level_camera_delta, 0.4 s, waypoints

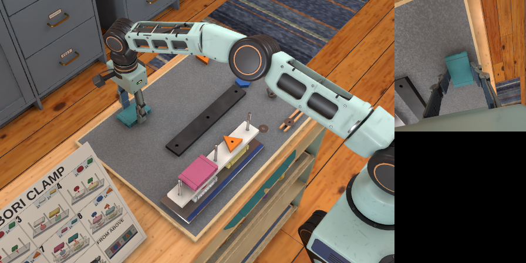R -182 1029 885, 0 100 0, -73 0 69, 55. Base. Camera 1064, 0 79 62, 100 0 0

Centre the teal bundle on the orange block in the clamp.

R522440488500500500491 B500500500
